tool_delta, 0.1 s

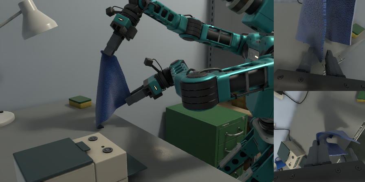R -99 99 891, -54 81 -24, 22 41 89, 4. L -35 277 910, -87 50 1, 1 0 100, 33. Camera 1161, -1 26 97, 100 3 0

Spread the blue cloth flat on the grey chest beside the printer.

R500500500500500500496 L501499505500500500500
